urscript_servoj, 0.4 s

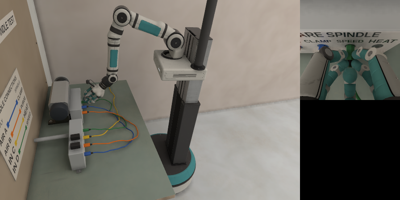R joints 1 62 114 -11 -42 146, 641 27 68, 71 12 -69, -46 -67 -59, 18, tips 0 -21 147, 19 -6 147, 6 8 145, 12 -17 93, -10 -3 145. Torso joints 863. Base. Camera 422 1255 904, -15 -82 -56, -99 14 7
servoj([0.0097, 1.0781, 1.9828, -0.1899, -0.7272, 2.5397])
rq_move(225)
set_thumb([0.000, -0.021, 0.147])
set_index([0.019, -0.006, 0.147])
set_middle([0.006, 0.008, 0.145])
set_ring([0.012, -0.017, 0.093])
set_little([-0.010, -0.003, 0.145])
set_torso([0.863])
set_base([0.000, 0.000, 0.0000])

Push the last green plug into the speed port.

servoj([0.0090, 1.0798, 1.9822, -0.1877, -0.7307, 2.5389])
rq_move(212)
set_thumb([0.000, -0.025, 0.147])
set_index([0.023, -0.007, 0.147])
set_middle([0.012, 0.016, 0.145])
set_ring([0.012, -0.017, 0.094])
set_little([-0.018, -0.006, 0.144])
set_base([0.000, 0.000, -0.0001])
